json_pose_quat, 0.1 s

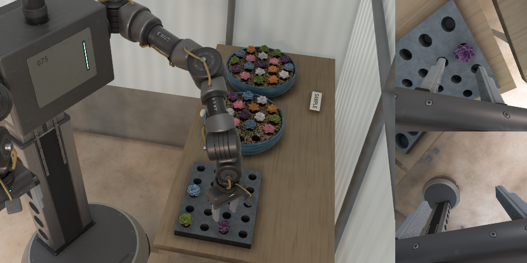R 482 -412 484, 0 0 -100, 0 -100 0, 110. L 631 120 105, 0 0 -100, -30 -96 0, 52. Base. Camera 1128 -640 1289, -45 57 -69, 77 64 2
{"right": {"position": [0.482, -0.412, 0.484], "rotation": [0.000, 1.000, 0.000, 0.000], "gripper": 0.110}, "left": {"position": [0.631, 0.120, 0.105], "rotation": [0.002, 0.989, -0.150, -0.001], "gripper": 0.052}, "base": [0.000, 0.000, 0.000]}

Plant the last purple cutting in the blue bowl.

{"right": {"position": [0.482, -0.411, 0.485]}, "left": {"position": [0.640, 0.113, 0.101], "rotation": [0.001, 0.989, -0.149, 0.002]}}
